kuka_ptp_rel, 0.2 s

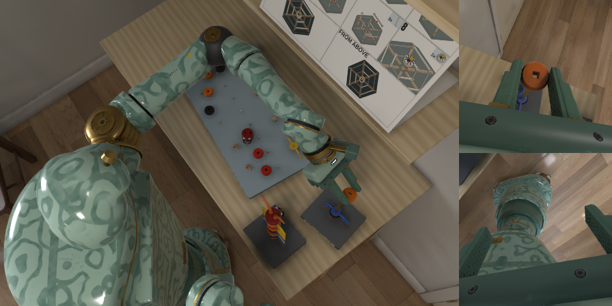R joints 117 46 -80 139 -101 117 -123, 282 -159 293, 0 0 -100, 0 -100 0, 110. L joints 104 39 -93 101 -109 53 1, 579 58 269, 45 -56 -70, -78 -63 1, 31. Torso joints 338. Base. Camera 380 -198 1187, -6 40 -92, 99 -10 -11

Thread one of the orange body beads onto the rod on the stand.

R: PTP_REL {A1 -0.01, A2 0.10, A3 -0.03, A4 0.00, A5 -0.02, A6 0.00, A7 -0.10}
L: PTP_REL {A1 -0.16, A2 1.10, A3 -0.16, A4 1.14, A5 0.07, A6 0.27, A7 0.03}
L: GRIP(21.4)
